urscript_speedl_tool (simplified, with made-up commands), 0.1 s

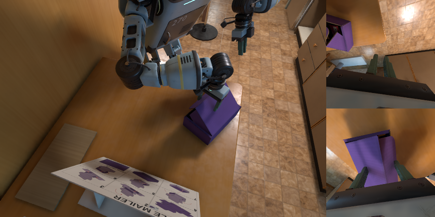R 196 640 476, -1 100 1, -73 -1 69, 74. L 384 574 736, 25 94 -23, 68 0 73, 17. Base. Camera 1544, 1 82 57, 100 -1 0

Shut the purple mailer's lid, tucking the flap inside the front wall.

right: speedl(in_tool([-0.002, -0.024, 0.014, 0.01, -0.01, 0.13]), a=5)
right: rq_move(85)
left: speedl(in_tool([0.000, 0.000, 0.000, 0.00, 0.00, 0.00]), a=5)
left: rq_move(215)
set_base([0.000, 0.000, 0.00])
